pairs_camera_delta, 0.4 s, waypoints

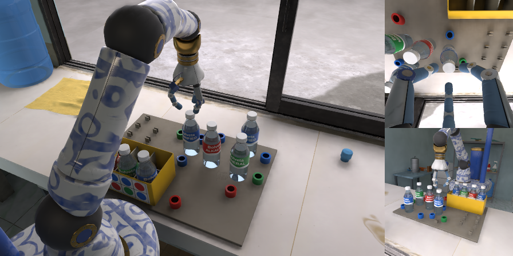R -8 -73 943, 3 77 63, -56 -51 65, 47, tips 0 -32 147, 27 16 146, -27 16 147. Base. Camera 748, -3 -78 -63

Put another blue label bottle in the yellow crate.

position x=+1 y=+13 z=+11 rotation rx=+0.1 ry=+0.1 rz=-0.1 grip=-10 thumb thumb_x=+0 thumb_y=+5 thumb_z=+0 index index_x=-4 index_y=-2 index_z=+0 middle middle_x=+5 middle_y=-3 middle_z=+0 | base forward=+0 left=+0 turn_left=+0.0
